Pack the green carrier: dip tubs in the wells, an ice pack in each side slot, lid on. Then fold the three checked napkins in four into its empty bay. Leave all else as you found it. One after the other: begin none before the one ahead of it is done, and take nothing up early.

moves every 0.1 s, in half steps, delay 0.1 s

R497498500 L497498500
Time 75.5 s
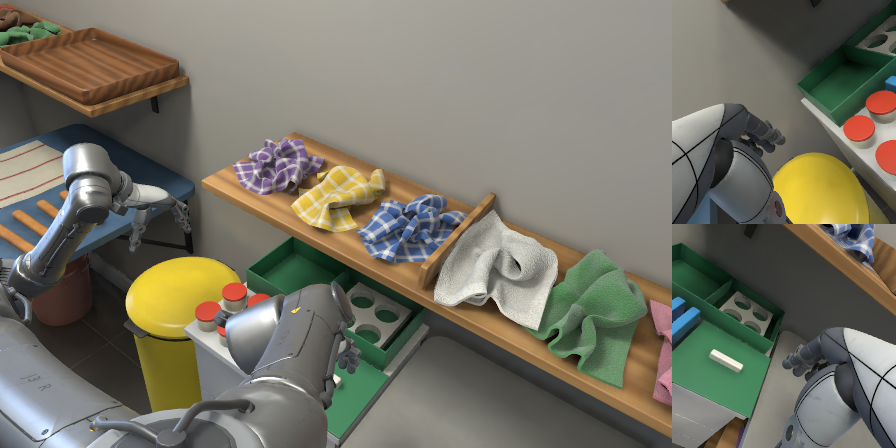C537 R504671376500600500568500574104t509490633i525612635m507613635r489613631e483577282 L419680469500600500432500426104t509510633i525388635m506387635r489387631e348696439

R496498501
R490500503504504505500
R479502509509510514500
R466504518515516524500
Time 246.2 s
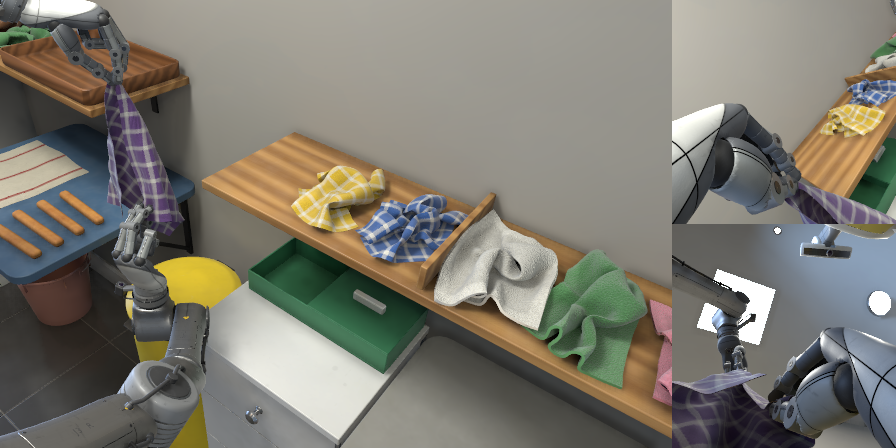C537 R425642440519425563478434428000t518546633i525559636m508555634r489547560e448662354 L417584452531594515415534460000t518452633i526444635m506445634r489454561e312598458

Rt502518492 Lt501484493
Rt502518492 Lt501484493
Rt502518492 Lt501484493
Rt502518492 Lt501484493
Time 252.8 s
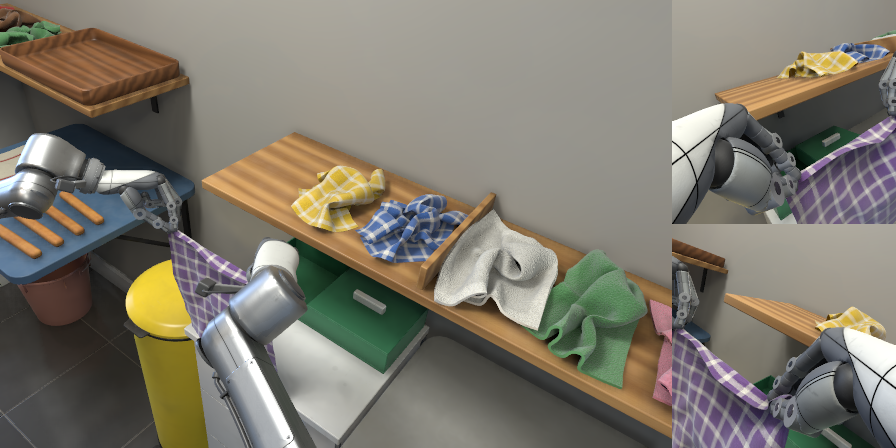C537 R479655413476588541522464590000t518549632i526559636m507555635r489547560e510632285 L432655448549585481423531444000t518452632i526444635m506445634r489454561e307658440

Rt501515494 Lt501485494
Rt501515494 Lt501485493
Rt501515493 Lt501485493
Rt501515493 Lt501485493
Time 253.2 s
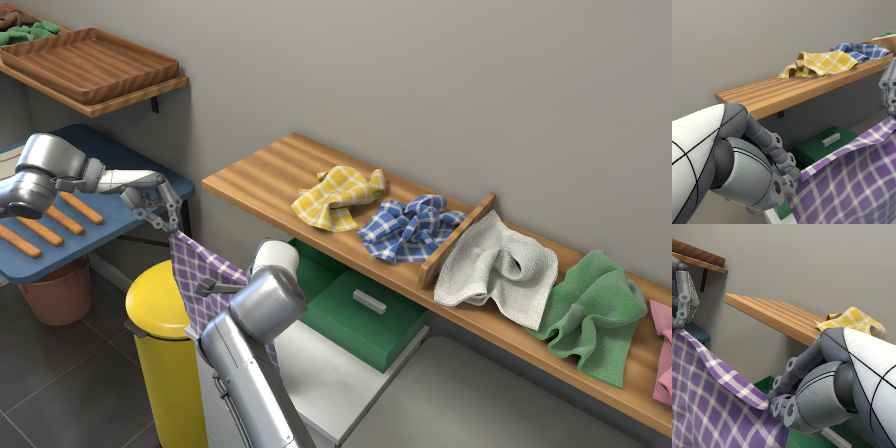C537 R479655413476588541522464590000t518549632i526559636m507556635r489547560e510632285 L432655448549585481423531444000t518452632i526444635m506445634r489454561e307658440

Rt501515493 Lt501485493
Rt501515493 Lt501485493
Rt501515493 Lt501485493
R499500498t501515493 L499500498t501485494
R498504501502500499500t501515493 L498504501502500499500t501485494
R501510507504502499500t501515493 L499510508505498496500t501485494
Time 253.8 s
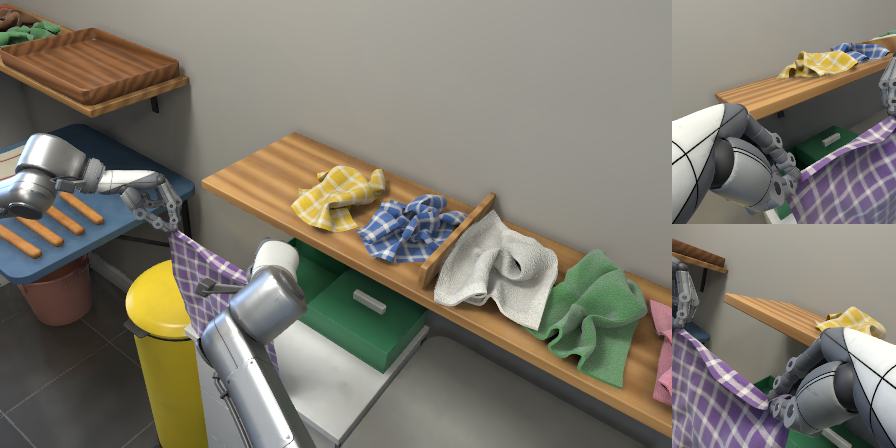C537 R479656414476588542522463590000t518549632i526559636m507555635r489547560e510633285 L432656448549585482424532444000t518452632i526444635m506445634r489454561e307658440

R504520515512504498500t501515494 L503518516506494492500t501485493
R508526519519506498500t501515494 L505526519510490490500t501485493
R512530521523506497500t501515493 L509528521511486486500t501485493
R516528520524508498500t501515493 L513528523514486483500t501485493
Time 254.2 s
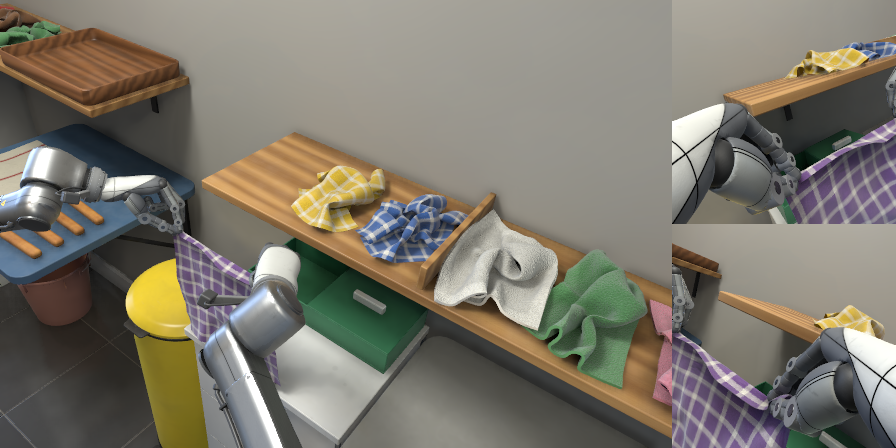C537 R481660418479583552525453585000t518549632i526559636m507555635r489547560e505646286 L434660452556582490430540441000t518452632i526444635m506445634r489454561e307666433

R516530520524508498500t501515493 L515528521516486482500t501485493
R516530520524508498500t501516493 L515528521516486485500t501485493
R518528522522508498500t501516493 L516528523514488486500t501485494
R518528522520508499500t501516493 L516528523513490487500t501485494
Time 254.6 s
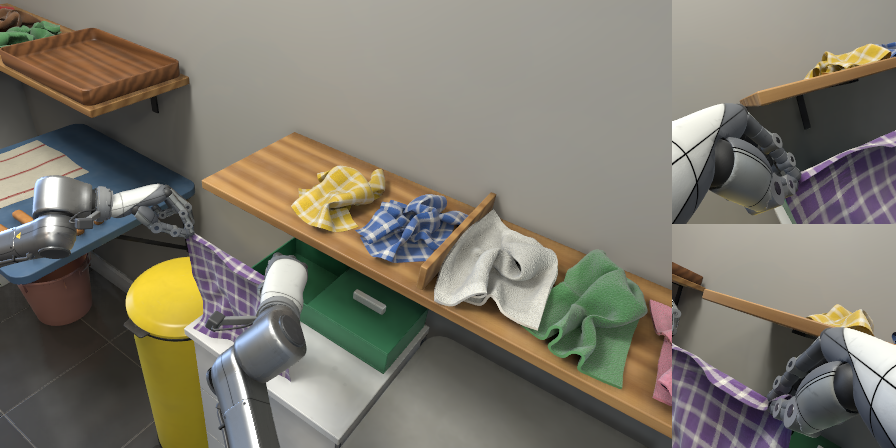C537 R485666424483574566528440575000t518549632i526559636m507555634r489547560e495663286 L438666458565576503441554440000t518452632i526444635m506445634r489454561e311679422

R518530522518506500500t501516493 L515528521511492488500t501485494
R518530522516506500500t501516493 L515528521510492490500t501485493
R518528522514506501500t501516493i497488495 L515528521510494490500t501485493
R518528522511504501500t501516493 L515528521508494491500t501485493
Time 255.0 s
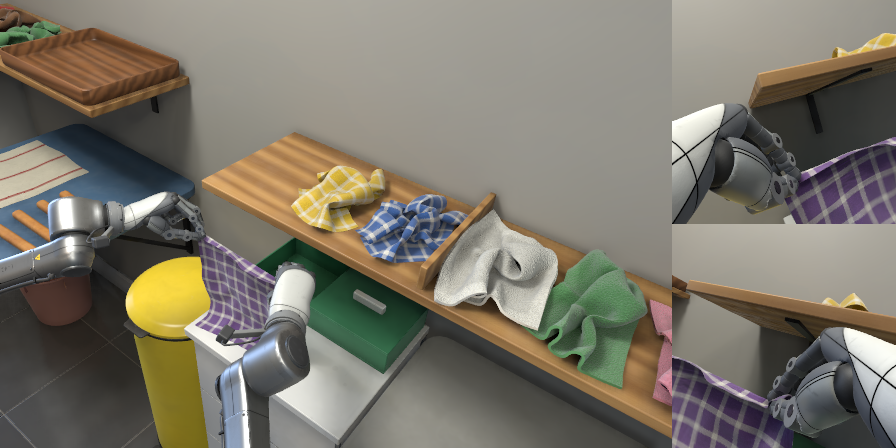C537 R489672429485565574532432566000t518548633i526559636m507555634r489547560e484674289 L442672463571570512448563442000t518452632i526444635m506445634r489454561e316686414

R518528522510504502500t501516493 L516528523506494492500t501485493
R516528523508504504500t501516493 L516528523505496493500t501485494
R518528522507504502500t501516493 L516528523503498495500t501485494
R516528520507504499500t501516493 L516526523503498495500t501485494
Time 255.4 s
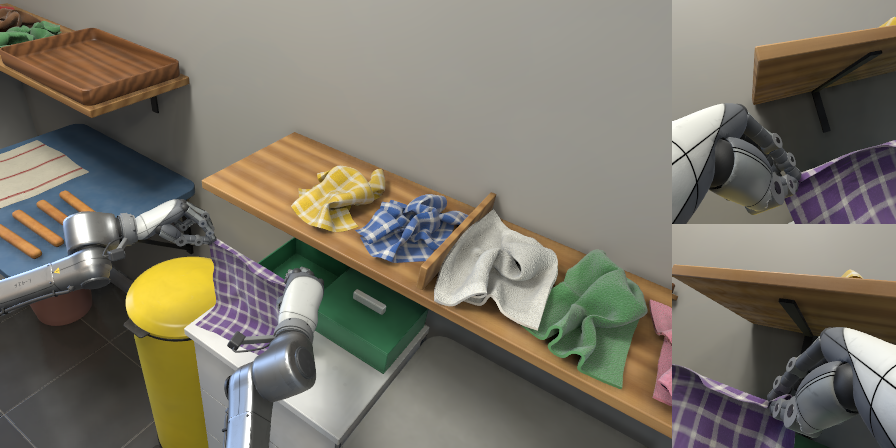C537 R493679435486560579534429561000t518548633i526559636m507555634r489547560e477680295 L446679469574565516453567443000t518452633i526444635m506445634r489454561e322689409

R516528520506502501500t501516493 L515528521503496495500t501485493
R515528521504502502500t501516493 L514528520t501485493
R515522519504502502500t501516493 L512524518503498497500t501485493
R511518514t501516493 L510520518t501485493
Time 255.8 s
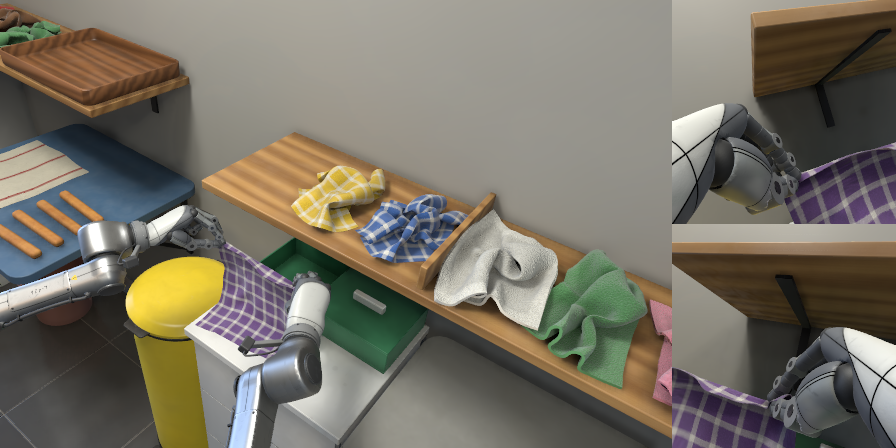C537 R496685439486558580536427558000t518548633i526559636m507555634r489547560e473682300 L449685473575563519455569443000t518452632i526444635m506445634r489454561e327691406

R508512509t501516493 L506514511t501485494
R504508505501502502500t501516493 L502506506t501485494
Rt501516493 Lt501485494
R500498497500500500500t501516493 Lt501485493
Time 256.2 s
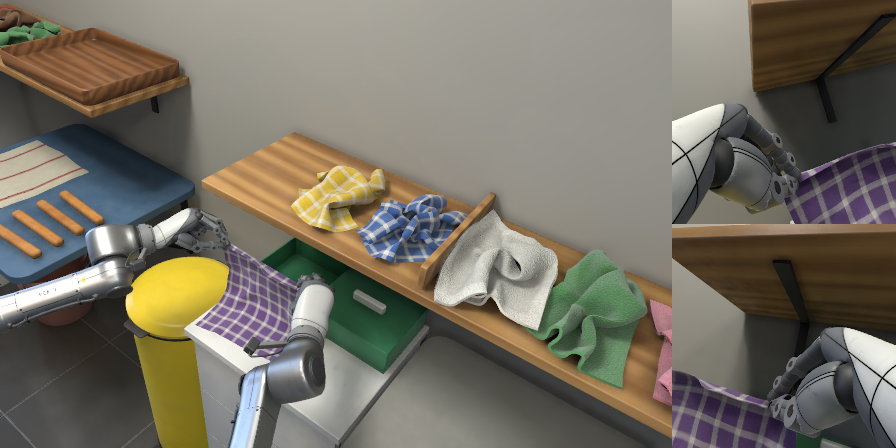C537 R497687441486557581537427558000t518548633i526559636m507555634r489547560e471682302 L450687475575563519456570444000t518452633i526444635m506445634r489454561e329691406

Rt501516493 Lt501485493
Rt501516493 Lt501485493
Rt501516493 L499498498t501485493
Rt501516493 Lt501485493
Rt501516493 Lt501485494
Rt501516493 Lt501485494
Rt501516493 Lt501485494
R498502494499496498500t501516493 L498500494501502502500t501485493
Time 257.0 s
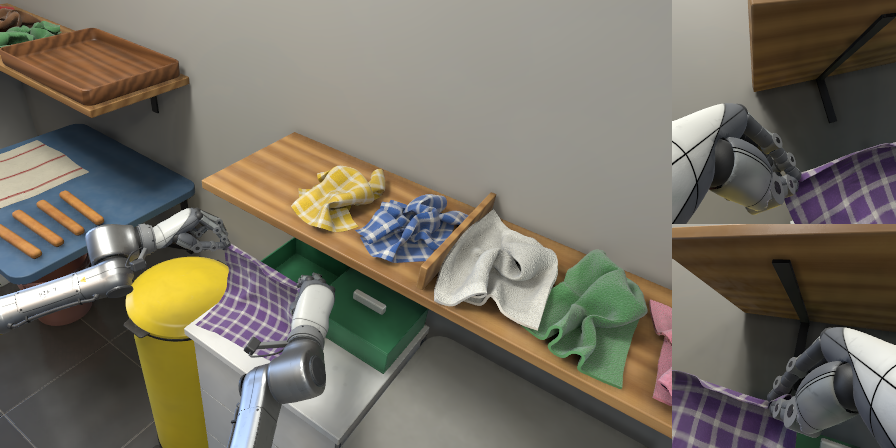C537 R497687441486557581536427558000t518548633i526559636m507555634r489547560e472682302 L450687475575563519456570444000t518452633i526444635m506445634r489454561e329691406

R497506490497492497500t501516493 L494506487501504504500t501485493
R497510484493484495500t501516493 L491512479501506507500t501485493
R496514480492478494500t501516493 L487514472503506510500t501485493
R498516476491476492500t501516493 L487516469503508513500t501485493
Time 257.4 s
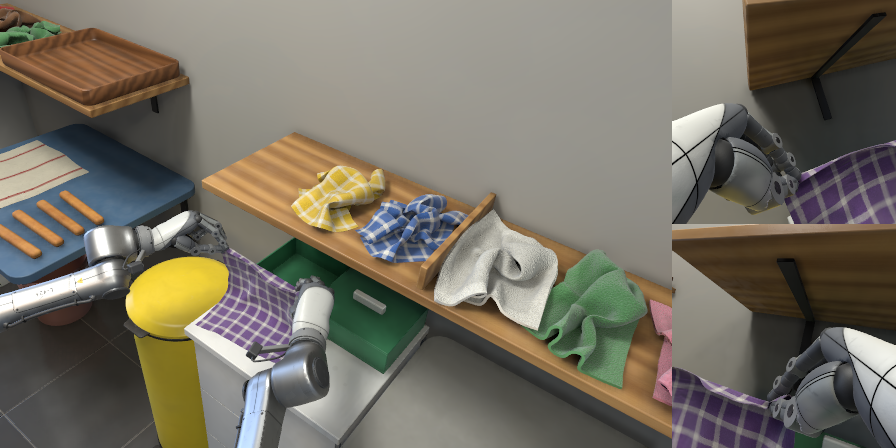C537 R496690438480561577528428564000t518548633i526559636m507555634r489547560e481676299 L449689471573567517450568446000t518452632i526444635m506445634r489454561e325690408

R495518475490476490500t501516493 L487518469503508513500t501485494
R495518475490476490500t501516493 L489518470503510513500t501484494
R495518475490476490500t501516493 L489520470503510513500t501484494
R495518475491478489500t501516493 L489518470503510513500t501485493
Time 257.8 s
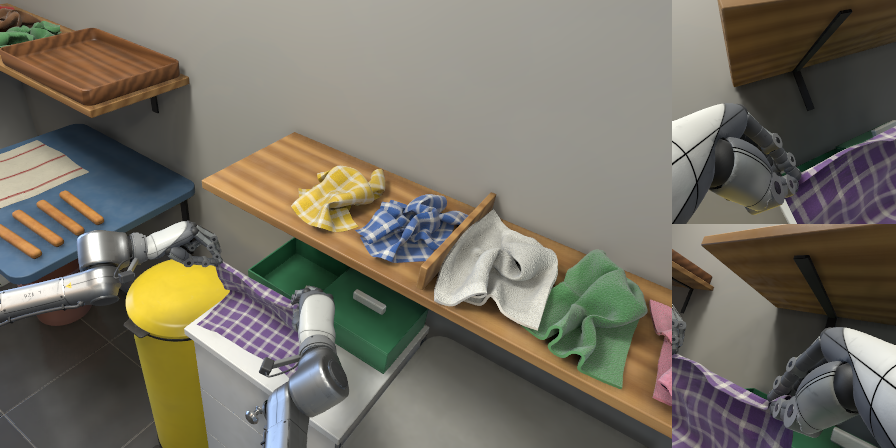C537 R495694434473567570513431571000t518548633i526559636m507555635r489547560e492664297 L447694466567572515442565450000t518452633i526444635m506445634r489454561e319688411

R494516477491478489500t501516493 L489518470503510513500t501485493m499508496
R494518477491478489500t501516493 L489518470503510510500t501485493
R495518475491478489500t501516493 L490518472504512512500t501485493
R493518475491478486500t501516493 L490520472504512512500t501485493
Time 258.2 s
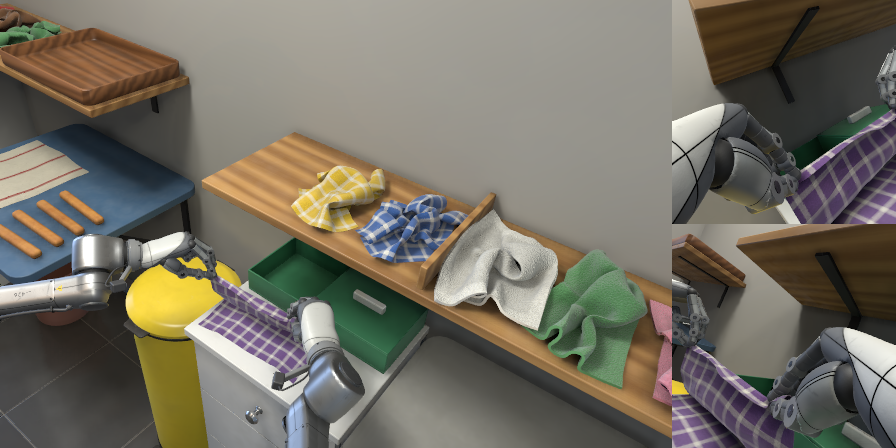C537 R494699428468574560495436576000t518549633i526559636m507555635r489547560e499655298 L444699459561578512432560458000t518451632i526444635m505445634r489454561e314685414

R493518475491478486500t501516493 L490518472504510512500t501485493
R494520477494478487500t501516493 L490520472504510512500t501485493
R494520477494480487500t501516493 L491520474504510512500t501485493
R492520478494480487500t501516493e504486515 L491522474506508511500t501485493
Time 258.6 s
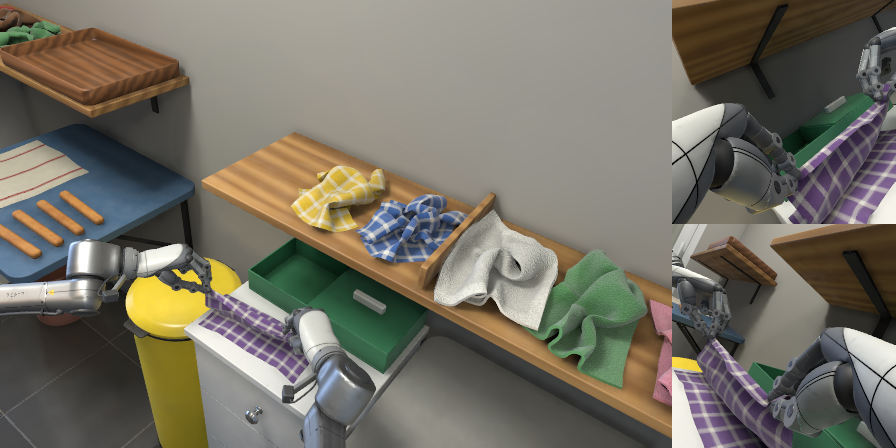C537 R493703424468579553479440577000t518549633i526559636m507555635r489547560e502649300 L442703454556582511425556464000t518451632i526444635m505445634r489454561e311682417

R492520478496480485500t501516493e502488512 L490522475506506511500t501485494
R491522476497482487500t501516493 L490522475506506511500t501485494
R492522478497484487500t501516493 L491522476508506509500t501485493
R492520481497484487500t501516493 L492522478506504508500t501485493
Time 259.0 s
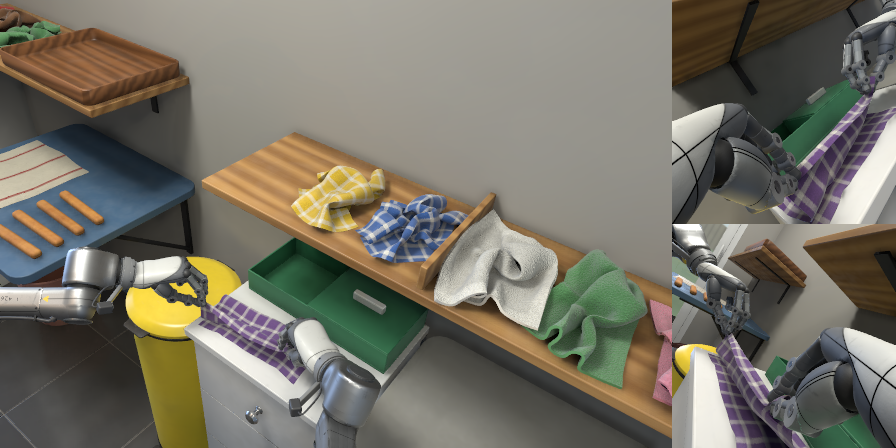C537 R491708419469583546463445575000t518549633i526559636m507555635r489547560e503647301 L440708449550586512419551470000t518451632i526443635m505445634r489454561e309682417

R495516484498486488500t501516493 L493518482505504506500t501485493
R496512488501490492500t501516493 L496512488504502505500t501486493
R496506493t501516493 L496506493503502503500t501486493
Rt501516493 Lt501486494
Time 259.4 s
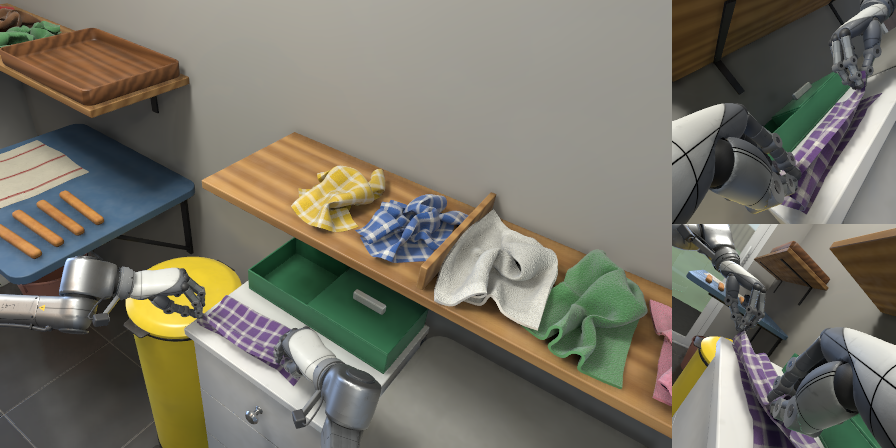C537 R490712416472585544453448572000t518549633i526559636m507555635r489547560e503646302 L439712446547587515417549474000t518451632i526443635m505445634r489454561e309683416

R499498498t501516493 Lt501485494
Rt501516493 Lt501485494
Rt501516493 Lt501485493
Rt501516493 Lt501486493
R499496498t501516493 L497496500t501486493
R499490498498502501500t501516493 L498490501499498498500t501486494
R500480500500504503500t501516493 L500480503t501485494
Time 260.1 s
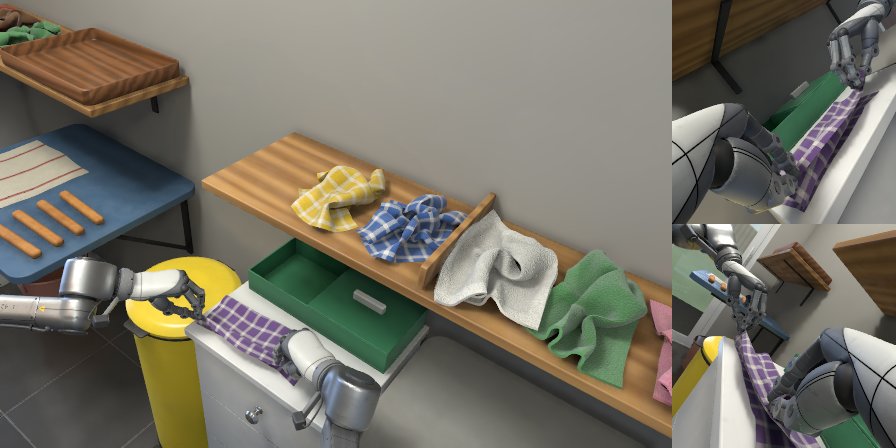C537 R490712416471585543453448572000t518549633i526559636m507555635r489547560e503646302 L439712446546587514416549474000t518451632i526443635m505445634r489454561e309682416

R503466503501508507500t501516493 L501466504496496495500t501485494e503490516
R507458505500512510500t501516493 L504454507495496494500t501485493e504488517
R506458508500514513500t501516493 L507454512494494492500t501486493e509492514
R509462511502514512500t501516493 L509458514494494492500t501486493e510496510
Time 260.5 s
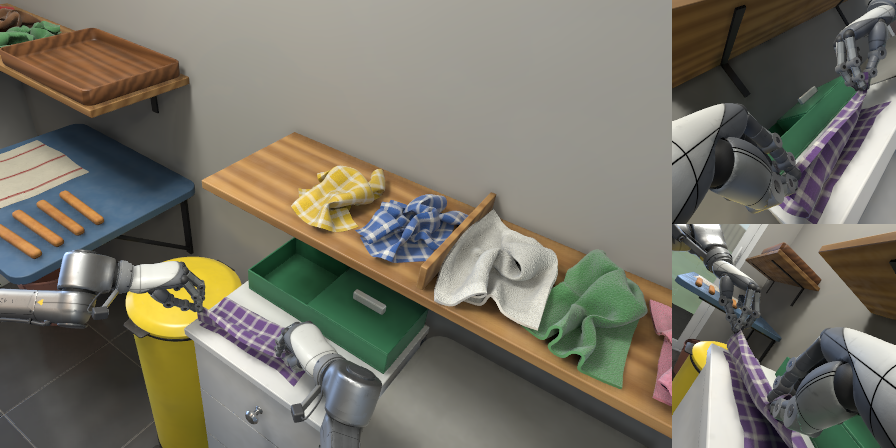C537 R491705418470584545462446575000t518549633i526559636m507555635r489547560e504644299 L440705447549586513419551470000t518451632i526443635m505445634r489454561e309680419

R510466512503514513500t501516493 L508462516494494492500t501486494
R513466515503516513500t501516493 L509464521494494489500t501485494
R514468520504518512500t501516493 L513466525494494489500t501485494
R516472526506520513500t501516493 L516468529494492489500t501485493
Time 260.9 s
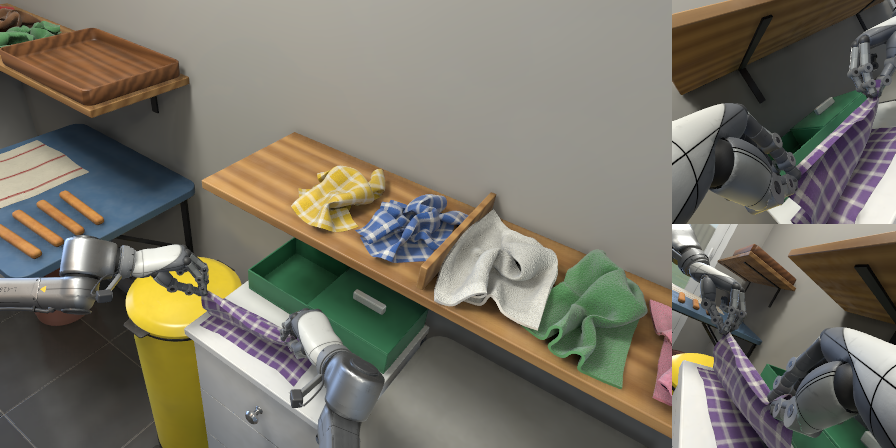C537 R494698421467580550475442577000t518549633i526559636m507555635r489547560e504645298 L443697451554583511424554464000t518451632i526443635m505445634r489454561e311680420

R517476530507520512500t501516493 L517472533496492488500t501486493
R521480532507518512500t501516493 L518478534494492487500t501486493
R520486530509518511500t501516493 L518482534494490487500t501486494
R521492532508518509500t501516493 L521486535497490487500t501486494
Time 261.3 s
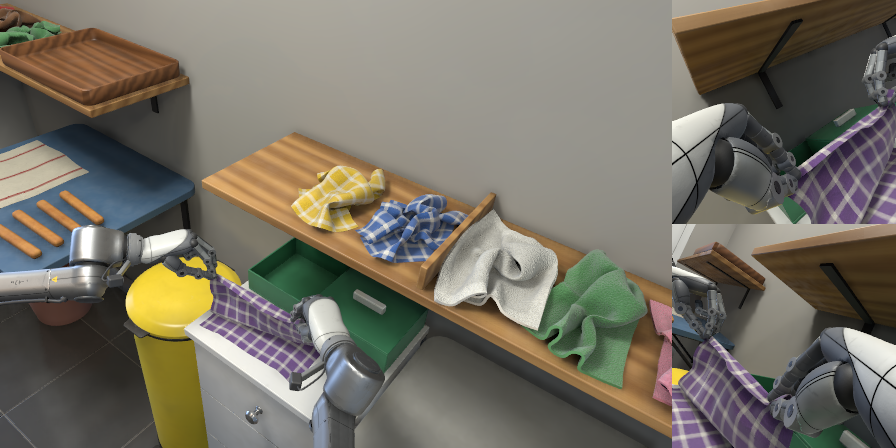C537 R498693428467574558491436577000t518548633i526559636m507555634r489547560e501650299 L447692458560579510431558457000t518451632i526443635m505445634r489454561e317682419

R519494533508516509500t501516493 L521492535499490486500t501486494
R519496533506516508500t501516493 L520494538499490486500t501485494
R518498532507514505500t501516493 L520498538498492488500t501485494
R520500530505510503500t501516493 L521500535500494490500t501486493
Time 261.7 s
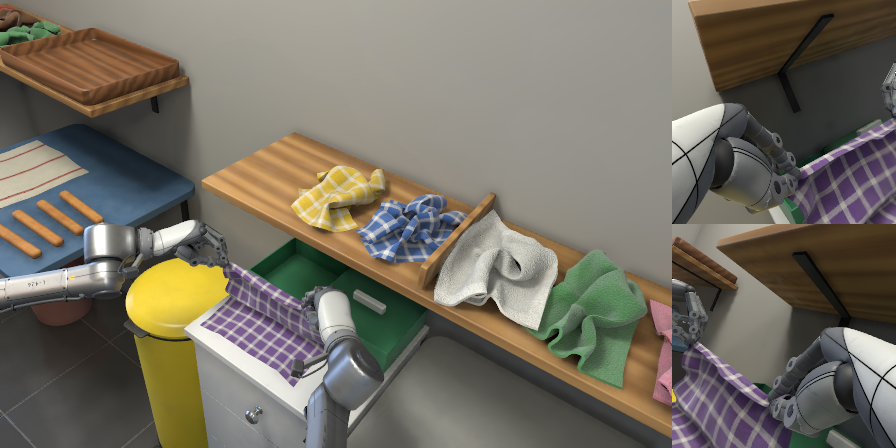C537 R502693436469569565505433574000t518548633i526559636m507554634r489547560e497655304 L452690466567573513440564452000t518451632i526443635m505445634r489454561e324685416

R518508529504508502500t501516493 L521506535499494493500t501486493
R516516526501508502500t501516493 L519514533501494494500t501486493
R512522521501506502500t501516493 L517518530t501486494
R510520515t501516493 L513520523500498497500t501486494
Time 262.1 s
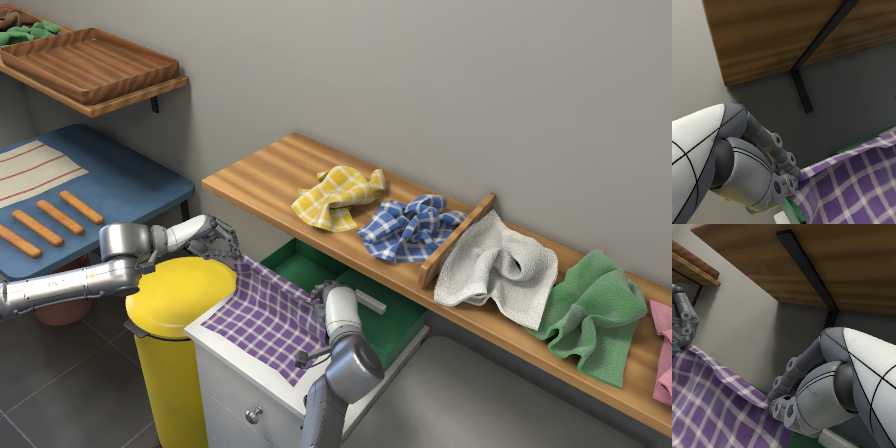C537 R506695442471567568510431572000t518548633i526559636m507554634r489547560e493658312 L457693474570570515445566449000t518451632i526443635m505446633r489454561e332686415

R508516509t501516493 L508514516t501486494
R504508505t501516493 L505508509t501485494
Rt501516493 Lt501485494
R499498498t501516493 Lt501486494
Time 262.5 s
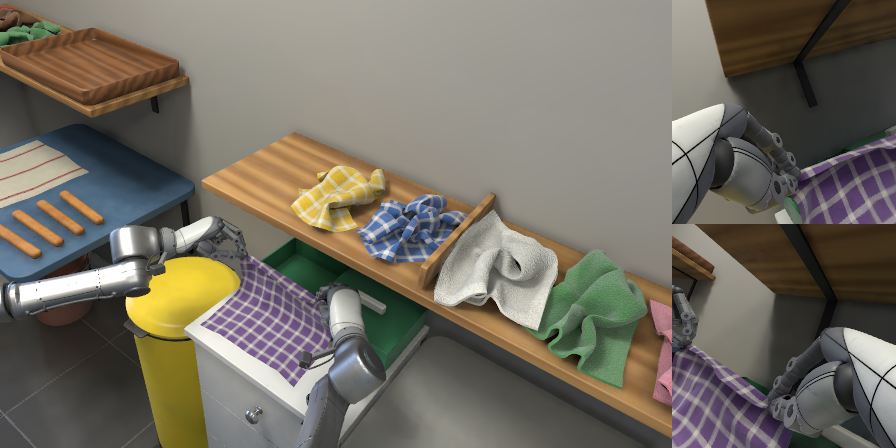C537 R508699445472567569510431571000t518548633i526559636m507554634r489547560e491658315 L460696477571569515445567449000t518451632i526443635m505445634r489454561e334686415

Rt501516493 Lt501486493
Rt501516493 Lt501486493
R499498496t501516493 L499500498t501486493
R499500493499496498500t501516493 L497504497503502503500t501486494
R498502488496492495500t501516493 L496508493502504506500t501486494
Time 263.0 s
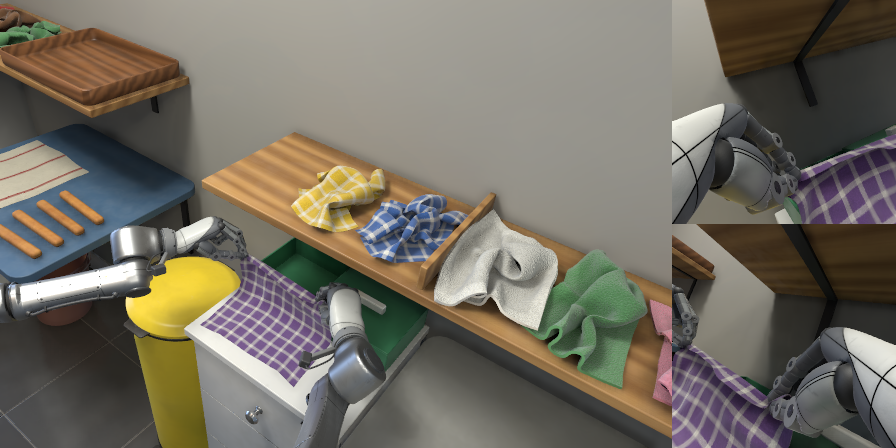C537 R508699444472567569510431572000t518548633i526559636m507554634r489547560e491658315 L460696477570569515445567449000t518451632i526443635m505446633r489454561e334686415

R496506483495486491500t501516493 L496514485505508509500t501486494
R494510477493482488500t501516493 L495520481506510513500t501485494
R493512475493482488500t501516493 L494522479506510513500t501485494
R490514475494484489500t501516493 L491520479503510510500t501485494
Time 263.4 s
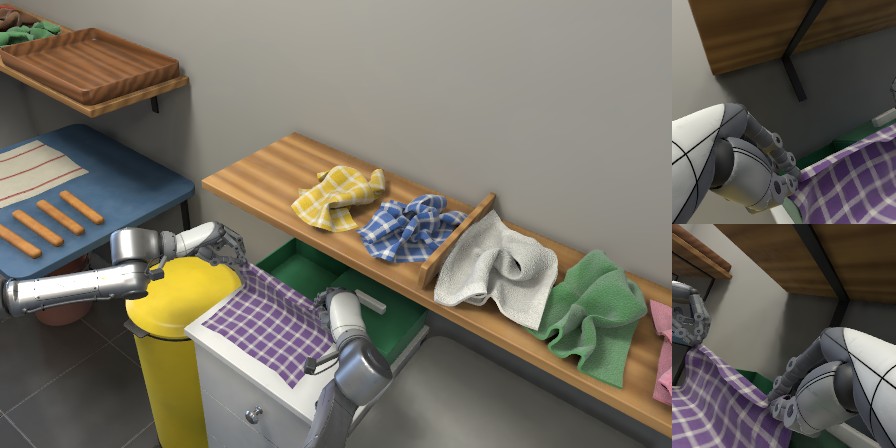C537 R507701441470572563498434575000t518548633i526559636m507554634r489547560e494654316 L459700474566574514438564455000t518451632i526443635m505445634r489454561e331683419

R485516476495486491500t501516493 L488518479502508509500t501486493
R485516476495486491500t501516493 L485518479502506509500t501486493
R487516477496488493500t501516493 L485518476504506507500t501486493
R487516477496490493500t501516493 L485516476504506507500t501486494
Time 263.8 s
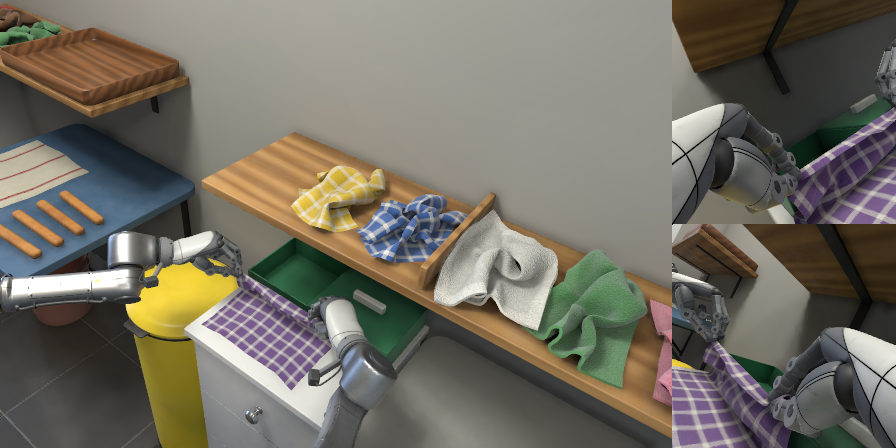C537 R505705436469576557486437576000t518549633i526559636m507555634r489547560e495653315 L456705470562578512431561460000t518451632i526443635m505445634r489454561e327682420

R485516476496490493500t501516493 L485516476504506507500t501485494
R485514476496488493500t501516493 L487516477504506507500t501485494
R485514476496488493500t501516493 L487516477504506507500t501485493
R485514476496488493500t501516493 L485516476505506509500t501486493
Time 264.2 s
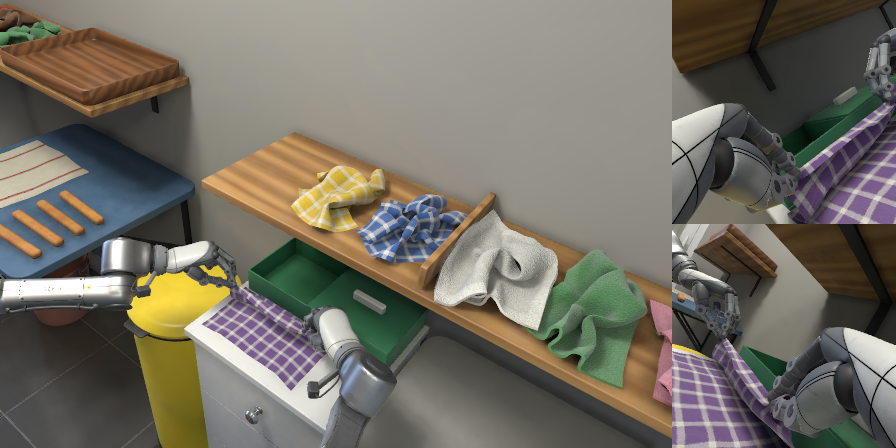C537 R502710431469579552475440576000t518549633i526559636m507555634r489547560e496652313 L453709465557581512426557465000t518451632i526443635m505445634r489454561e323682421

R484514474496488493500t501516493 L485514476505506509500t501486493
R484510474498488491500t501516493 L487512475504506507500t501486493
R484510474498490491500t501516493 L485512476504506507500t501486494
R484512474498490491500t501516493 L484512474504506507500t501486494
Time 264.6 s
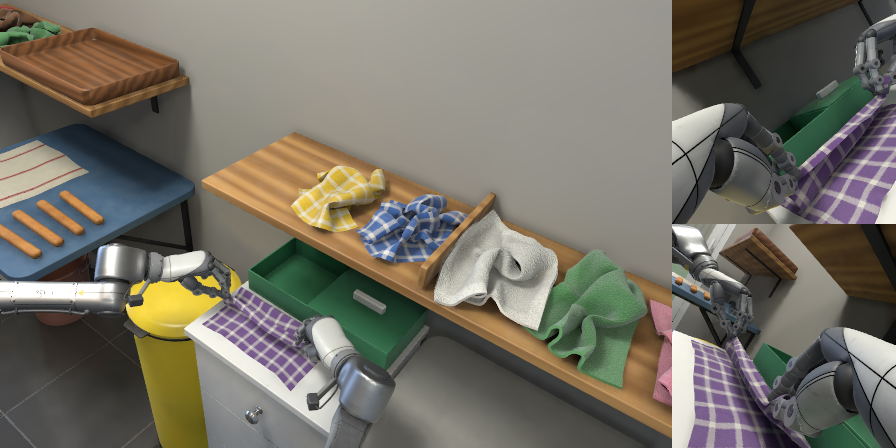C537 R499712427469582549467443575000t518549633i526559636m507555634r489547560e498651310 L451712460554584512422554469000t518451632i526443635m505446634r489454561e320681421

R484510474498488491500t501516493 L484512474505506509500t501486494
R483508476498488491500t501516493 L484512474505506509500t501485494
R487508477496490493500t501516493 L487510477504506507500t501485494
R489506480498492494500t501516493 L489508480502506506500t501486494
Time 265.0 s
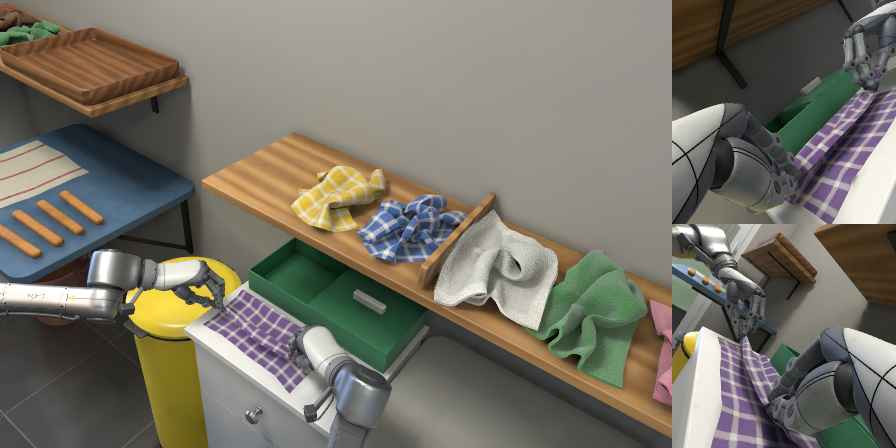C537 R495716421471585545457447573000t518549633i526559636m507555634r489547560e499650308 L447716455548587513417550475000t518451632i526443635m505445634r489454561e317680422

R491502486499494496500t501516493 L493502485t501486493
R492500491499496496500t501516493 L495500491501502502500t501486493
R496498495t501516493 Lt501486493
R499498498500498500500t501516493 Lt501486494
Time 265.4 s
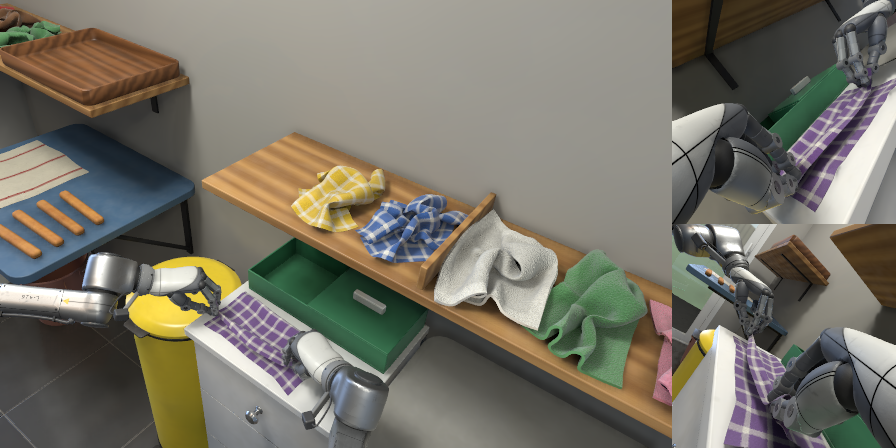C537 R494716419472586543453449572000t518549633i526559636m507555634r489547560e500649307 L446716453547587513416549477000t519451632i526443635m505445634r489454561e316679422

Rt501516493 Lt501486494
Rt501516493 Lt501486494
Rt501516493 Lt501486494
R497498497t501516493 L497498497t501486494
R495500491t501516493 L495500494t501486494
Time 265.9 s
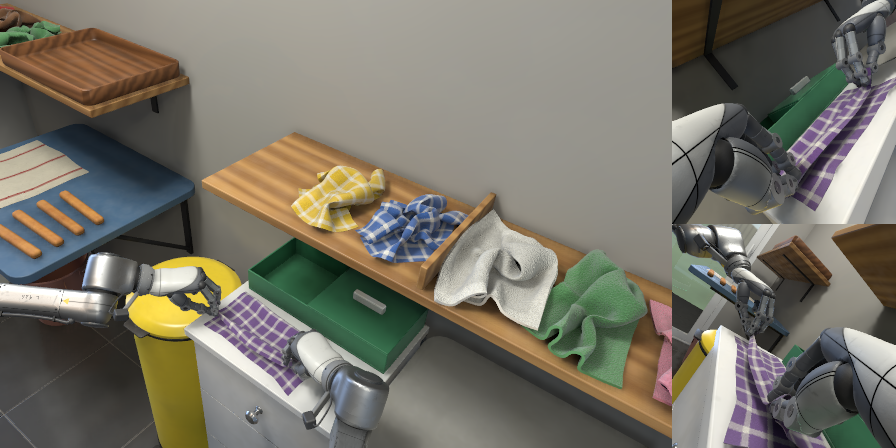C537 R494716419472586543453448571000t518549633i526559636m507555634r489547560e500649307 L446716453547587513416549477000t518451632i526443635m505445634r489454561e316679422

R493500485499500498500t501516493 L493502488500502500500t501486494
R491502479499498498500t501516493 L492504481500504500500t501486494
R491504476499498498500t501516493 L489504478500504500500t501486494
R487504475499498498500t501516493 L489504478500504500500t501486494
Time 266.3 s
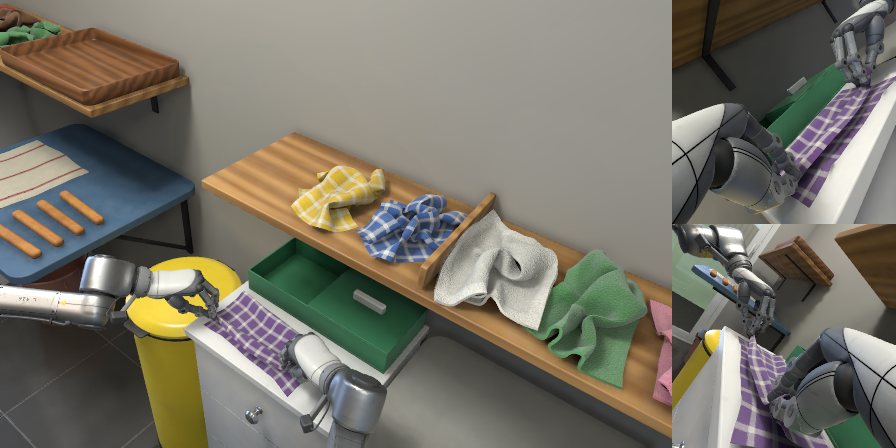C537 R493717416472586542452449571000t518549633i526559636m507555634r489547560e501649304 L445717450547587512415549478000t518451632i526443635m505445634r489454561e314680421

R486502473497498500500t501516493 L488504479500506500500t501486494
R486502473497496500500t501516493 L488504479500506500500t501486494
R487502477499496498500t501516493 L488502482500506500500t501486494
R490502482499498498500t501516493 L491500486t501486494
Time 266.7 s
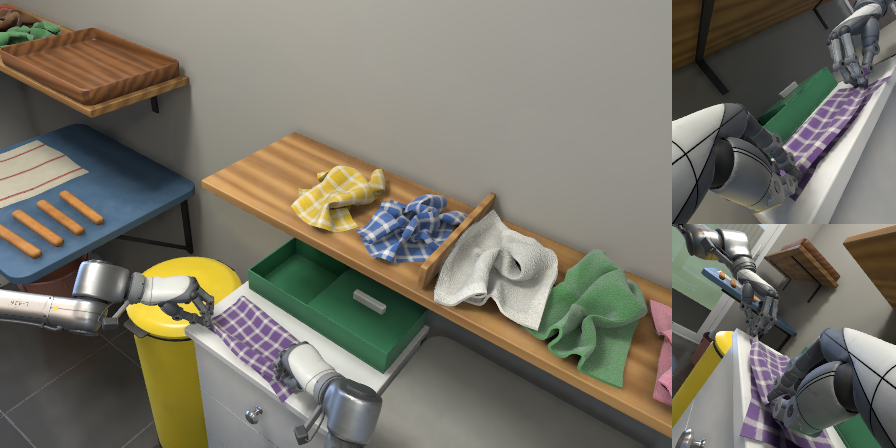C537 R490718411472587540450451571000t518549633i526559636m507555634r489547560e502648299 L443718445548587510415549482000t518451632i526443635m505445634r489454561e311680421

R494500487t501516493 L494500492t501486494
Rt501516493 Lt501486494
Rt501516493 Lt501486494
Rt501516493 Lt501486494
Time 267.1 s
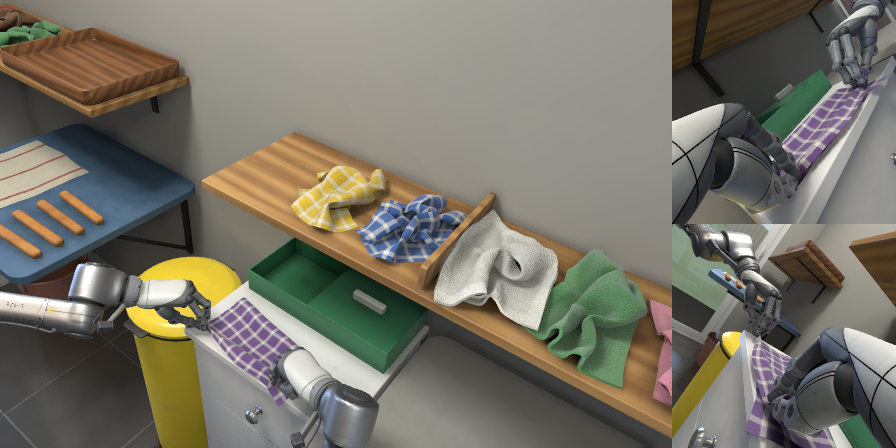C537 R489719409472587540450451571000t518549633i526559636m507555634r489547560e503648298 L442719444548587510414549483000t518451632i526443635m505445634r489454561e311680421

Rt501516493 Lt501486494
R499496498t501516493 L499496498t501486494
R499490498t501516493 L500488500t501486494
R503482500500502503500t501516493 L504478502t501486494e507486518
R505472503501506504500t501516493 L509466508497498497500t501486494e508482522
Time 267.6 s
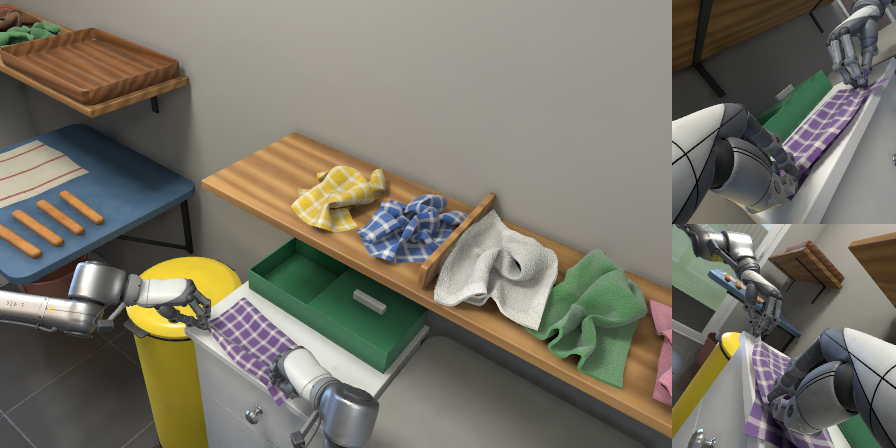C537 R490716409471587540451451572000t518549633i526559636m507555634r489547560e503647298 L443716445548587510414549482000t518451632i526443635m505445634r489454561e311679422

R509464505501510507500t501516493 L514456511496496495500t501486494e512484521
R511462507501512507500t501516493 L516452513496496495500t501486494e515488519
R512462508502512509500t501516493 L517454514495496494500t501486494
R510466510502512509500t501516493 L518458519495496494500t501486494
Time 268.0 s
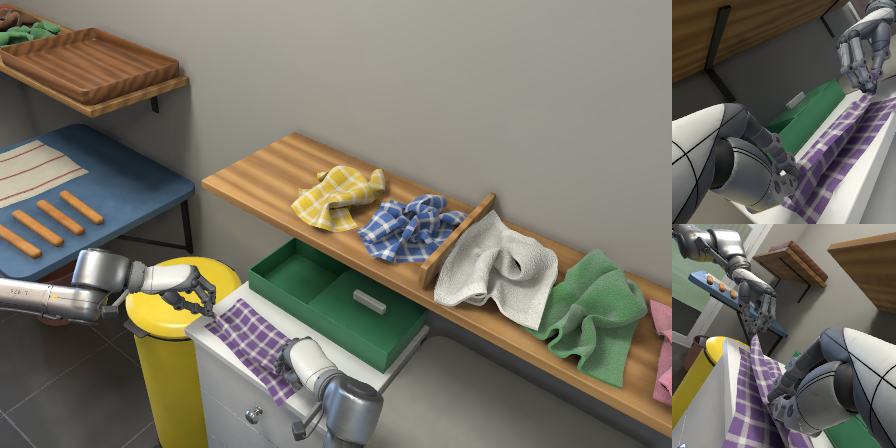C537 R492710411470585543459448575000t518549633i526559636m507555634r489547560e504645295 L446708447550586508417551478000t518451632i526443635m505445634r489454561e313676426

R512468511502512512500t501516493 L519462520494494492500t501486494
R513468513502514512500t501516493 L520464525495494491500t501486494
R515470516504516512500t501516493 L522466526494494489500t501486494
R518472519504516512500t501516493 L523468531494492489500t501486494
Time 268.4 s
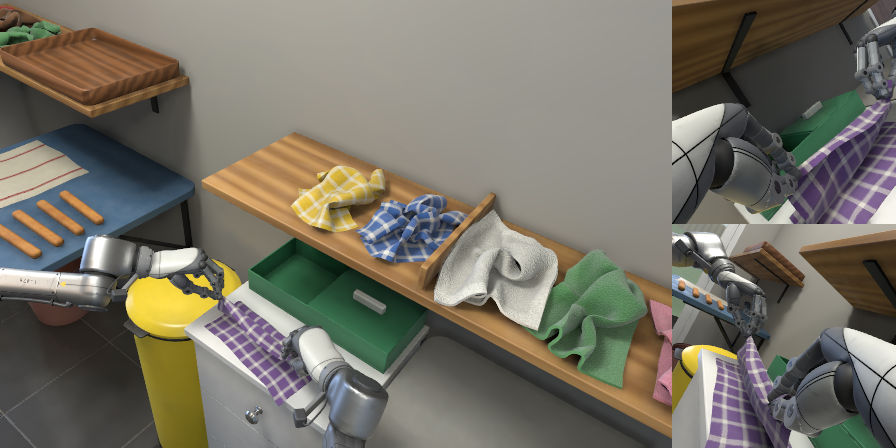C537 R495703414468582547471444578000t518549633i526559636m507555634r489547560e505645294 L451700453555583506421555473000t518451632i526443635m505445634r489454561e317675427

R518476519504518515500t501516493 L523472535493490488500t501486494
R521478522504518512500t501516493 L526476535493490488500t501486494
R521484522504518512500t501516493 L526484535493492488500t501486494
R522486524506518511500t501516493 L528488537494492487500t501486494
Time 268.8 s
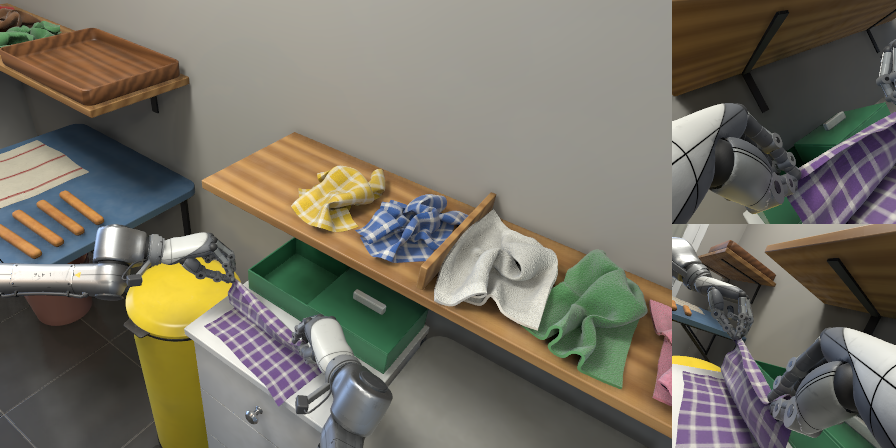C537 R499699419466577554487440579000t518548633i526559636m507555634r489547560e503648294 L457695460562579505428559465000t519451632i526443635m505445634r489454561e323677426

R523492525505518509500t501516493 L526490538494492487500t501486494
R522492526505516506500t501516493 L528494537496492488500t501486494
R520496525507512505500t501516493 L526498535498494491500t501486494
R518506519504508502500t501516493 L523510531501496494500t501486494
